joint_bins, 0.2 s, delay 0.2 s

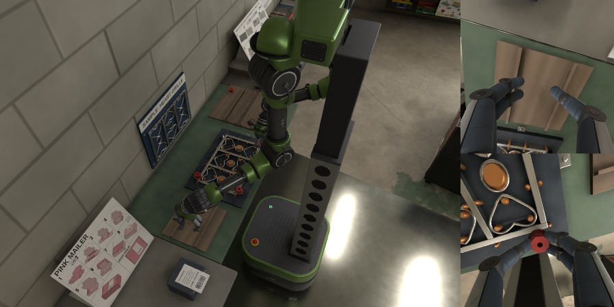R joints -24 -32 103 37 -55 107, 222 -107 865, -1 -6 -100, -18 -98 6, 17, tips 0 -16 145, 12 19 146, -12 19 146. L joints 51 -12 91 33 -52 125, 334 459 879, 0 0 -100, 99 17 0, 41, tips 0 30 145, 12 -29 147, -12 -29 147. Torso joints 833. Base. Camera -174 1029 2211, 29 -58 -76, -91 -42 -4

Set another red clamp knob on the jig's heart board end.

125 127 127 127 133 131 6 128 128 128 128 128 128 128 128 128 128 128 128 128 128 128 84 128 128 128 128 128 128 128 128 128 128 128 128 128
